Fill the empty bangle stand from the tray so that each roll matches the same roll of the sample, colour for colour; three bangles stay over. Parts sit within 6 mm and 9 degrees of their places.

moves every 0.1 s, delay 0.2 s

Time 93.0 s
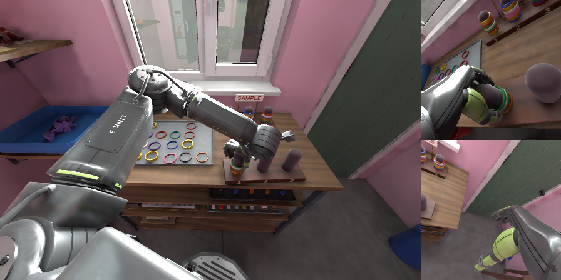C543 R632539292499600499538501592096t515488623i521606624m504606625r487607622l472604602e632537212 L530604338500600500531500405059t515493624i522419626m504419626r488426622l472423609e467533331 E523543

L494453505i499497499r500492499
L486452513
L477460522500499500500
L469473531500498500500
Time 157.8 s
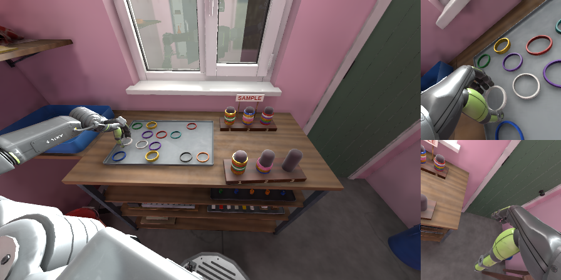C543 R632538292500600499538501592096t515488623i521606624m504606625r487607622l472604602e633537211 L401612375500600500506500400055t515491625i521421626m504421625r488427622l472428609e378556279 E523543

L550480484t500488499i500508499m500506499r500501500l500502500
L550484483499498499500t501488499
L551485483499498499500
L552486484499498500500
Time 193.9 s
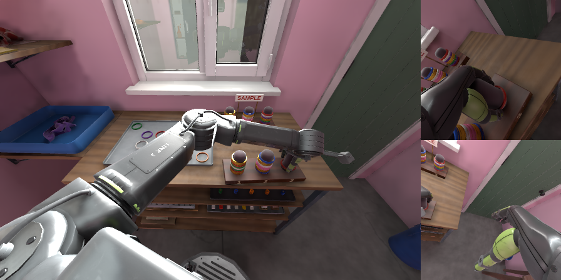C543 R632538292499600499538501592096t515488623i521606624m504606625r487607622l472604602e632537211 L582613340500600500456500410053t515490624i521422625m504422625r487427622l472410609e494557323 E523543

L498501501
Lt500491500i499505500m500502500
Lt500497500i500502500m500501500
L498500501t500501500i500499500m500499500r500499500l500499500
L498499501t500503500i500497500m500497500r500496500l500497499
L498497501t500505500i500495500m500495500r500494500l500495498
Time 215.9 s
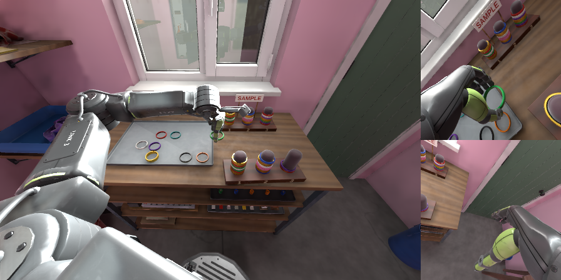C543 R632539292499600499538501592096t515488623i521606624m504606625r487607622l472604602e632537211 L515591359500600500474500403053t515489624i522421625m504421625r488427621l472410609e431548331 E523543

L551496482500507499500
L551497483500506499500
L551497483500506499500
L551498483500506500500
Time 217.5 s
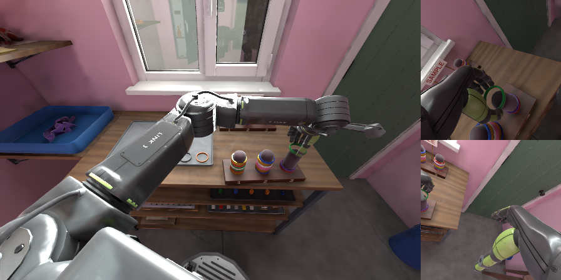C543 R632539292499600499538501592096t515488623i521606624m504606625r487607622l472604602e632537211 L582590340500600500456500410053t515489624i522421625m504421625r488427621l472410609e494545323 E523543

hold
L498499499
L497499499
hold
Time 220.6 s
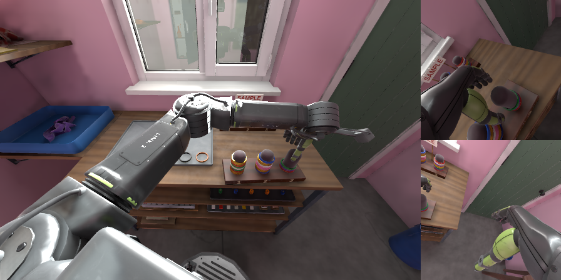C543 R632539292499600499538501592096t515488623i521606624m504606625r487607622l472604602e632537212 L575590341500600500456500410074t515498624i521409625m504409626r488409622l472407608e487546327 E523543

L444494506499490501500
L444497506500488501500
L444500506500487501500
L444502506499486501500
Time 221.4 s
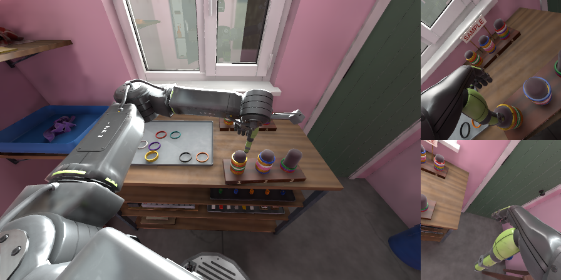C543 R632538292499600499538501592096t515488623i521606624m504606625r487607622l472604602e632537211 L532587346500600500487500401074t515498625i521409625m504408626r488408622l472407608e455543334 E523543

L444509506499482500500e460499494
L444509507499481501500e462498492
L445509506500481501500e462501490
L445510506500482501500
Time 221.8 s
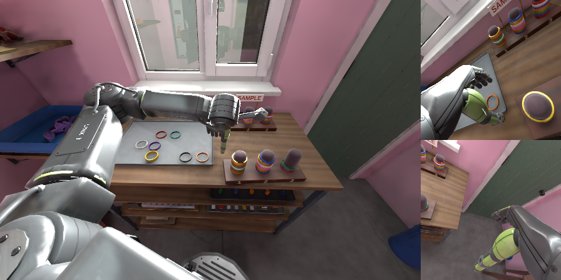C543 R632539292499600499538501592096t515488623i521606624m504606625r487607622l472604602e632537211 L509591348501600500513500401074t515498625i521409625m504408626r488408622l473407608e438544333 E523543

L445511506500483501500
L445512506500483501500
L447513506500483500500
L447514506500483500500
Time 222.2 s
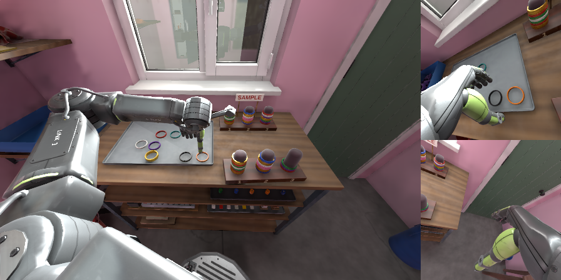C543 R632538292499600499538501592096t515488623i521606624m504606625r487607622l472604602e632537212 L483595351500600500541500409074t515498625i521409625m504408626r488408622l472407608e417546326 E523543

L447515505500484500500
L447516505500485501500
L448518505500486501500
L450519506500488500500
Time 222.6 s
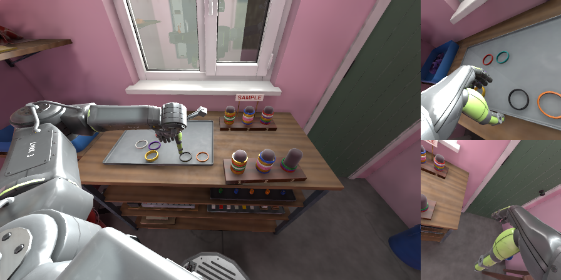C543 R632538292499600499538501592096t515488623i521606624m504606625r487607622l472604602e633537212 L463601354501600500560500420074t515498625i521409625m504408626r488408622l472407608e405549318 E523543

L452521505500489500500
L456521504500490500500
L467517503500494500500
L479512502501497501500
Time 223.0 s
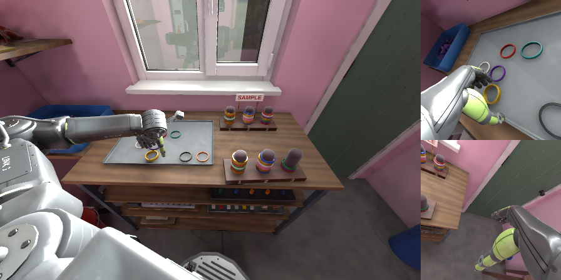C543 R632538292499600499538501592096t515488623i521606624m504606625r487607622l472604602e633537212 L440611356500600499574499433074t515498625i521409625m504408626r488408622l472407608e391554304 E523543

L490506501
hold
L500499500500500500500
hold
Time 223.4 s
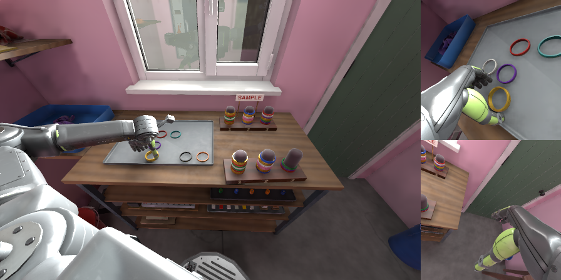C543 R632538292499600499538501592096t515488623i521606624m504606625r487607622l472604602e633537212 L434615357500600500576500435074t515498625i521409625m504408626r488408622l472407608e389554301 E523543

hold
hold
L501499500
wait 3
L500507499t500496500i500506500m500505500r500505500l500504501
L501513499e502500503
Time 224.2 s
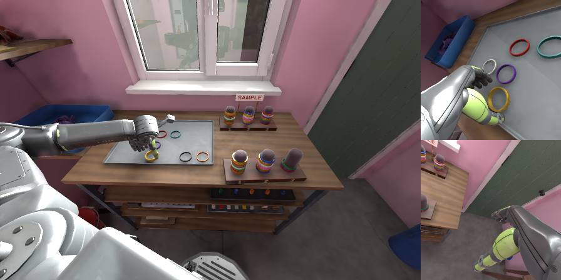C543 R632538292499600499538501592096t515488623i521606624m504606625r487607622l472604602e633537212 L434615357500600500576500435074t515498625i521409625m504408626r488408622l473407608e389554301 E523543

L500514500t500496500i500506500r500505500l500504501e502499503
L500511500t500496500i500506500m500505500r500505500l500506500
L500506499t500496500i500506500m500505500r500505500l500506500
Lt500496500i500505500m500505500r500505500l500505500
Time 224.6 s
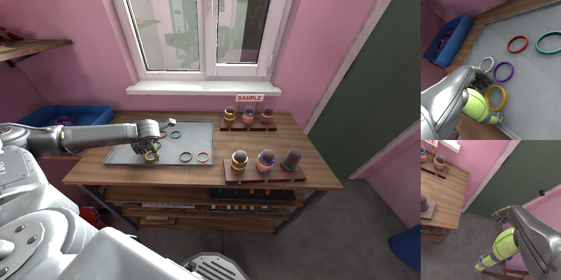C543 R632539292500600499538501592096t515488623i521606624m504606625r487607622l472604602e633537211 L434621357500600500576500435065t515494625i521415625m504413626r488414621l473411609e390555303 E523543

Lt500496500i500505500r500505500l500505500
Lt500496500i500505500m500505500r500505500l500506500
Lt500496500i500500501m500505500r500505500
L500498499t500501500m500505500r500505500l500505500
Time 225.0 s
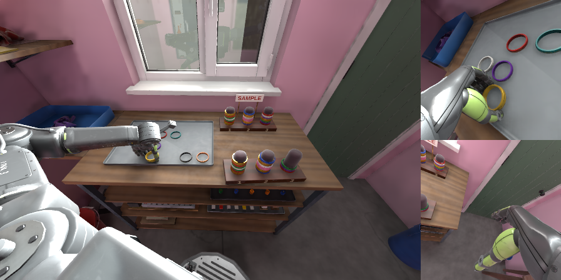C543 R632539292499600499538501592096t515488623i521606624m504606625r487607622l472604602e633537211 L434621357499600501576501435057t515491624i521420625m504417625r488419622l473418609e390555303 E523543

L502490499t500501500m500505500r500505500l500505500
L507480499t500497500i500502500m501500500r500502500l500501500
L519469496t500490500i500504499l500498500
L531464494t501485499i500506499m500500499
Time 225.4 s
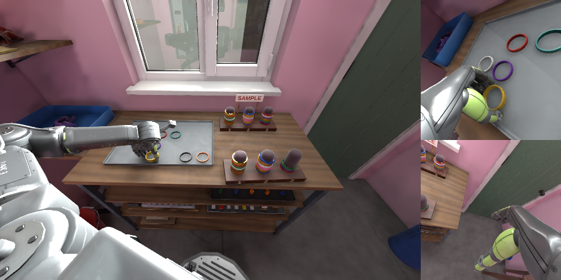C543 R632539292499600499538501592096t515488623i521606624m504606625r487607622l472604602e633537211 L435619357500600500576501435056t515492625i521420626m504422625r488426622l473426609e390555303 E523543

L540466493500503500500i500506499m500503499
L546471492500507500500i500509499m500505499r500501500l500501500
Re500501500 L549476492499510500500m500506499e529489528
L549479492499512500500e533489527
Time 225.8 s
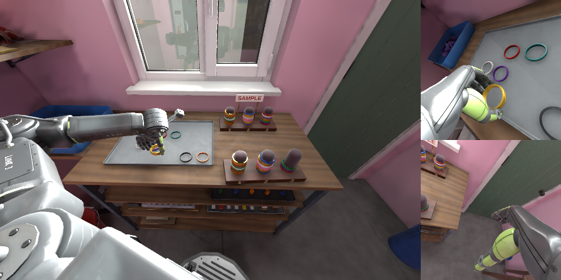C543 R632539292500600499538501592096t515488623i521606624m504606625r487607622l472604602e633537211 L449605355500600500574500433053t515487625i521420626m504420625r488426622l473423609e398552312 E523543

L550482491500513500500e534486525
L551485491500515499500e535476521
L551486492500516499500e537467517
L551486492500517500500e538471515
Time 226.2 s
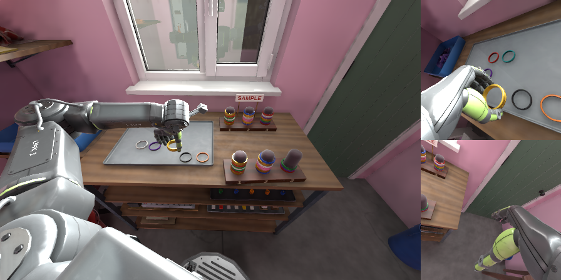C543 R632539292500600499538501592096t515488623i521606624m504606625r487607622l472604602e633537211 L468597352499600500563500422052t515488625i521420625m504421625r488427622l472424609e409548321 E523543

L552488492500518500500e538479513
L551491492500519499500
L551492492500519499500
L552492492500519499500
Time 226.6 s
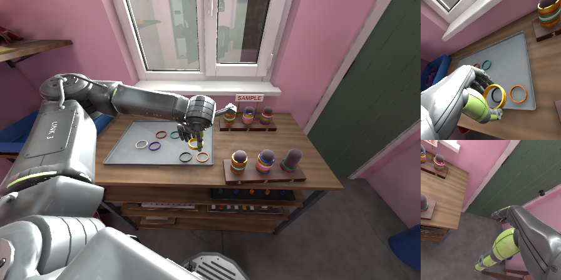C543 R632538292499600499538501592096t515488623i521606624m504606625r487607622l472604602e632537211 L493591348499600500538500408052t515488625i521420625m504421625r488427622l472425609e429535329 E523543

L553493493500519499500
L552494493500519499500
L552495493500519499500
L552495493500519499500
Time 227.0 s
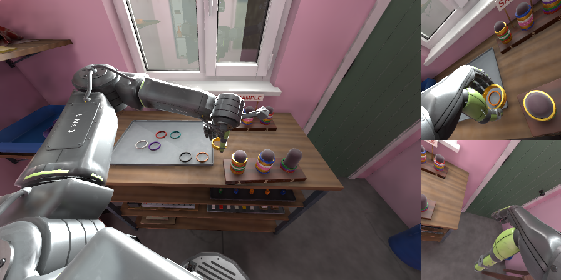C543 R632538292499600499538501592096t515488623i521606624m504606625r487607622l472604602e632537211 L516589345499600500511500401052t515488625i521420625m504421625r488427622l472425609e446533332 E523543

L553497494500518499500
L553498494500517499500
L553498495500516499500
L552499495500515499500
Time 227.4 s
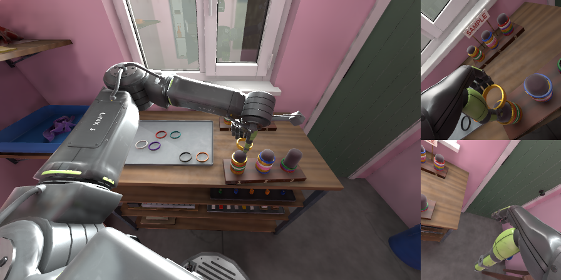C543 R632538292499600499538501592096t515488623i521606624m504606625r487607622l472604602e632537211 L536587343499600500487500401052t515488625i521420625m504421625r488427622l472425609e458533332 E523543

L552500496501514499500
L552501496501512499500
L550502497500509499500
L547502497500506499500
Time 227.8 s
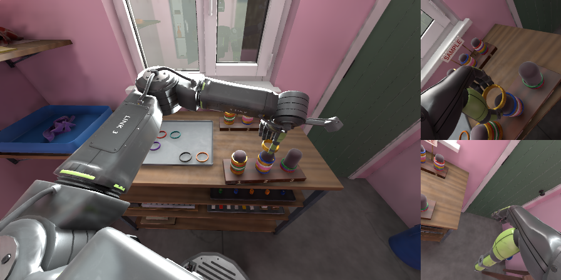C543 R632538292499600499538501592096t515488623i521606624m504606625r487607622l472604602e632537211 L562587341499600500462499407052t515488625i521420625m504421625r488427622l472425609e479535328 E523543

L536502498
L523501499
L510500500
hold
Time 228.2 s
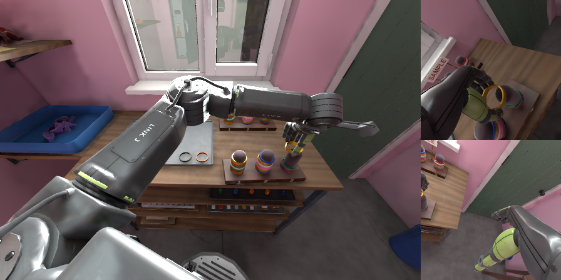C543 R632538292499600499538501592096t515488623i521606624m504606625r487607622l472604602e632537211 L579589340499600499455499411052t515488625i521420625m504421625r488427622l472425609e491537323 E523543

hold
hold
hold
hold
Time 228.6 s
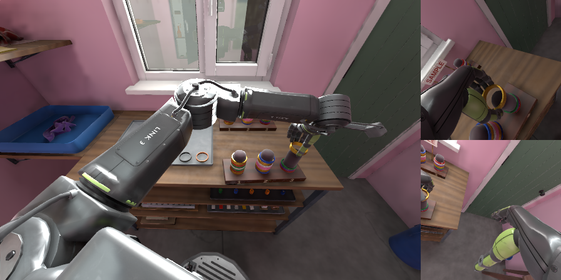C543 R632538292499600499538501592096t515488623i521606624m504606625r487607622l472604602e632537212 L582589340499600500456499410052t515488625i521420625m504421625r488427622l472425609e494538322 E523543

L498499500
L497499500
hold
L498498499
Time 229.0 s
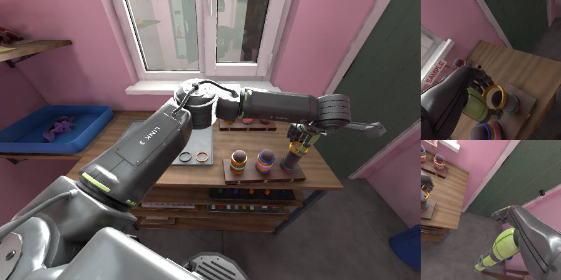C543 R632538292499600499538501592096t515488623i521606624m504606625r487607622l472604602e632537212 L582589340499600500456500410052t515488625i521420625m504421625r488427622l472425609e494538322 E523543

hold
hold
L499505499e500513502
L499512500e502522503
L499524500
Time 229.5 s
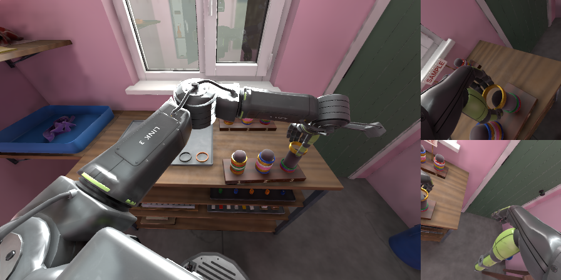C543 R632538292499600499538501592096t515488623i521606624m504606625r487607622l472604602e632537212 L582589340500600500456500410052t515488625i521420625m504421625r488427622l472425609e494538322 E523543

L499532500
L499533498e501527501
L498530499e502528500
L498522499
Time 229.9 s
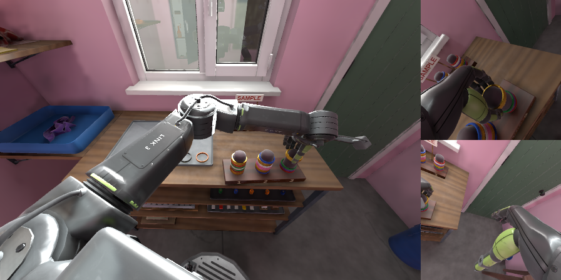C543 R632539292499600499538501592096t515488623i521606624m504606625r487607622l472604602e632537211 L582601340499600500456499410052t516488625i521421625m504421625r488427622l472425609e494547323 E523543

L498513500
L499505499
hold
hold
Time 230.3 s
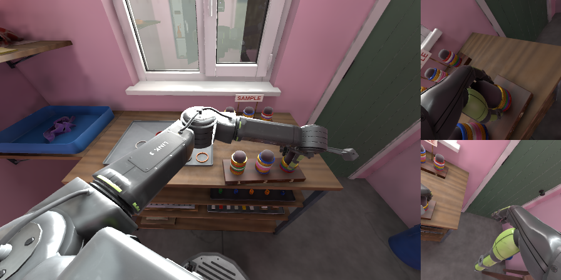C543 R632539292499600499538501592096t515488623i521606624m504606625r487607622l472604602e632537211 L582610340500600500456500410052t515488625i521421625m504421625r488427622l472425609e494555323 E523543

hold
Lt500494500i500504500m500502500
L499500499t500499500i500500501m500500501
L499499499t500502500i500498500m500498500r500498500l500498500
L499497499t500504500i500496500m500496500r500495500l500495500
L499488500t500510499i500489499m500489499r500483500l500487500
L498477500t500509500i500489500m500489500r500485500l500486499
L496462500t500505500i500493500r500488500
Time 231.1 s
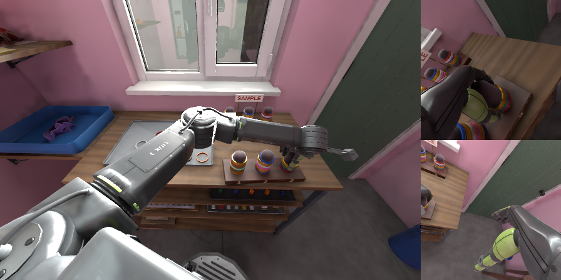C543 R632539292499600499538501592096t515488623i521606624m504606625r487607622l472604602e632537211 L582609340499600500456500410058t515492625i521418626m504418625r488424622l472421609e494555323 E523543

L492452501r500495500
L477457505
L460468509t500499500
L448480512
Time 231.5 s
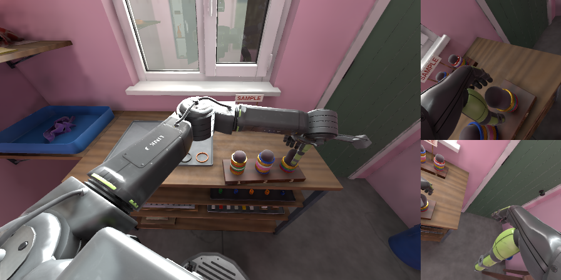C543 R632539292499600499538501592096t515488623i521606624m504606625r487607622l472604602e632537211 L581595340500600500456500410075t515499624i521409626m504409625r488409622l472409608e493548324 E523543

L445489512500499500500e450499517
L444495512499498500500
L444498512
L444499512500498501500
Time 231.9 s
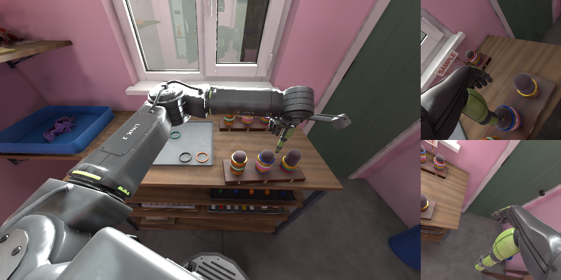C543 R632539292499600499538501592096t515488623i521606624m504606625r487607622l472604602e632537211 L559585345500600501457501410074t515498624i521409626m504408625r488408622l472409608e469543333 E523543

L444502512500498501500
L445504512499498500500
L444505512499498500500
L444506512500498500500
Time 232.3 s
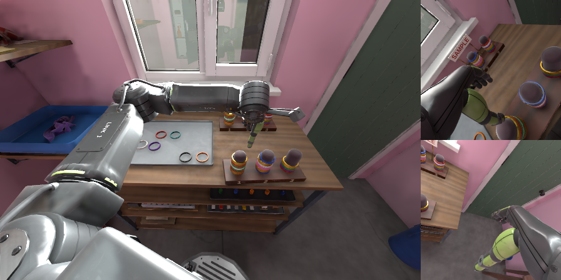C543 R632538292499600499538501592096t515488623i521606624m504606625r487607622l472604602e632537211 L538585350500600501459500409074t515498624i521409626m504408625r488408622l472409608e451544334 E523543

L445507512500498500500
L446507512500498501500
L446508512499498501500
L446509512499498500500
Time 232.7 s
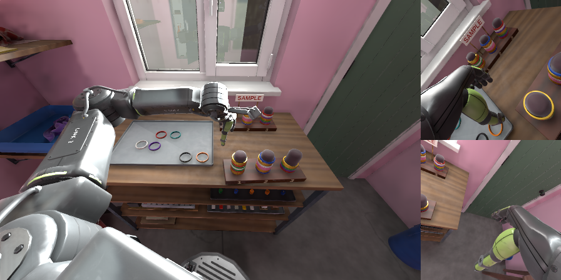C543 R632539292499600499538501592096t515488623i521606624m504606625r487607622l472604602e632537211 L512589356500600500462500407074t515498624i521409626m504408625r488408622l472409608e423548328 E523543

L445510512500497500500
L446512511500497500500
L447512512500498500500
L447513512500498500500
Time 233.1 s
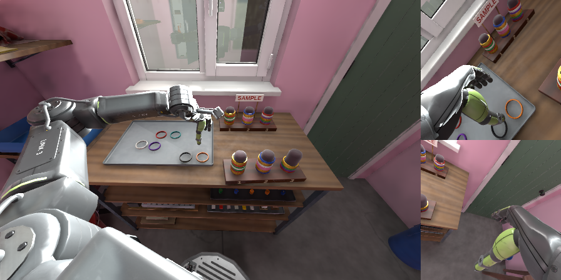C543 R632539292499600499538501592096t515488623i521606624m504606625r487607622l472604602e633537211 L492592360500600500465500406074t515498624i521409626m504408625r488408622l472409608e408550320 E523543

L448514512500498500500
L448516511500498500500
L448517511500498500500
L448518511500498500500
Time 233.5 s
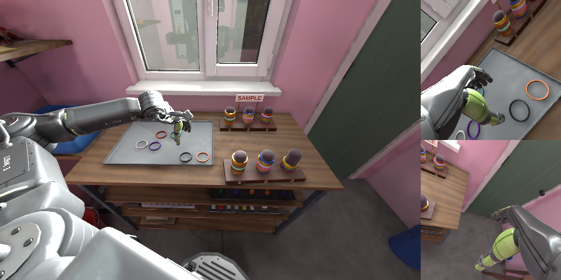C543 R632538292499600499538501592096t515488623i521606624m504606625r487607622l472604602e633537211 L467599366500600500468500405074t515498624i521409626m504408625r488408622l472409608e391553304 E523543

L450519511500498500500
L452521511501498500500
L456522510
L467519507
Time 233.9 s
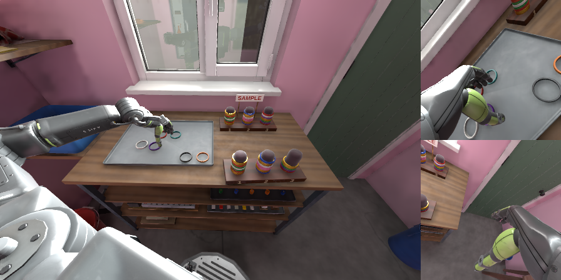C543 R632538292499600499538501592096t515488623i521606624m504606625r487607622l472604602e633537211 L448607370500600499470499405074t515498624i521409626m504408625r488408622l472409608e385554295 E523543

L478513504500499500500
L490506502
L497501500
hold
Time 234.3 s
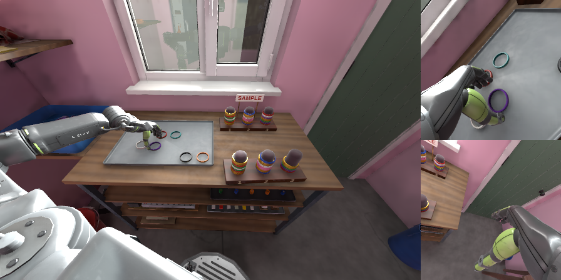C543 R632538292500600499538501592096t515488623i521606624m504606625r487607622l472604602e633537211 L432615374500600500472500404074t515498624i521409626m504408625r488408622l472409608e382553289 E523543

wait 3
L501499500
L502499500
hold
hold
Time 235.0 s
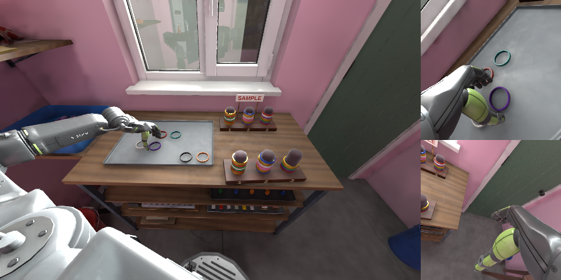C543 R632538292500600499538501592096t515488623i521606624m504606625r487607622l472604602e633537211 L432615374500600500472500404074t515498624i521409626m504408625r488408622l472409608e382554290 E523543

hold
L500506499t500495500i500504500m500505500r500504500l500508501
L500513499
L500514499t500495500i500504500m500505500r500504500l500507501
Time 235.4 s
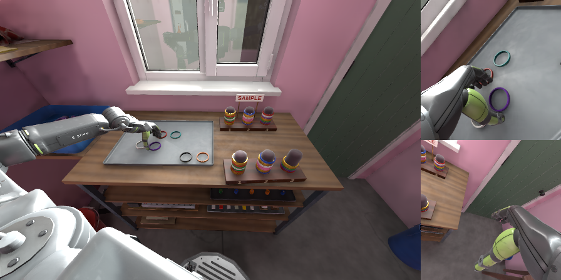C543 R632538292500600499538501592096t515488623i521606624m504606625r487607622l472604602e633537211 L432616374500600500472500404073t515497624i521409626m504409625r488409622l472410609e382554290 E523543

L500511499t500495500i500504500m500505500r500504500l500505500
L500505499t500496500i500504500m500505500r500505500l500505500
Lt500496500i500504500m500505500
Lt500496500i500505500m500505500r500505500l500504500
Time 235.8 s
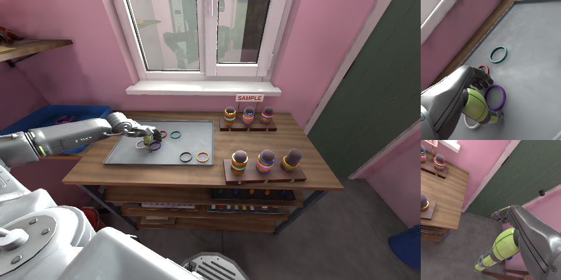C543 R632538292500600499538501592096t515488623i521606624m504606625r487607622l472604602e633537211 L433621374500600500472500404061t515491624i521415626m504415625r488415622l472420609e383554291 E523543

Lt500496500m500505500r500505500l500505500
Lt500496500i500505500m500505500r500505500
L500498499t500501500i500505500m501499500r500505500l500505500
L502489498i500501500r500505500l500505500
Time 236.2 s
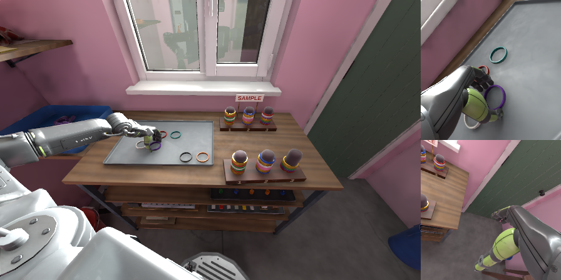C543 R632538292500600499538501592096t515488623i521606624m504606625r487607622l472604602e633537211 L433621374500600500472500404055t515489624i521418626m503419625r488421622l472425609e383554291 E523543

L508479497t500495500i500501500m500501500r500502500l500496500
L521470493t500489500i499502500m500503500
L533466489t501486499i499505500m500504500
L542468486
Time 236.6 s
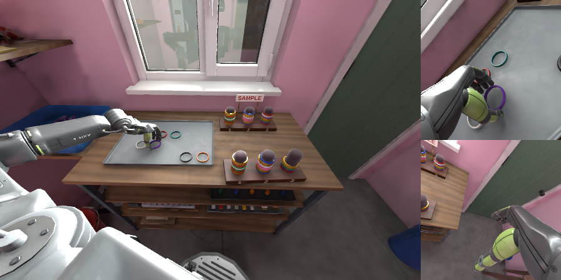C543 R632538292500600499538501592096t515488623i521606624m504606625r487607622l472604602e633537211 L437613372500600500472500404054t515488625i521419626m504419625r488424622l472424609e383554290 E523543

L547472485500501500500i500508499m500506499r500501500l500501500
Re500501500 L549478485500502500500t500489499l500501500e514498524
L550481485e518496528
L551482485500502500500e523497531
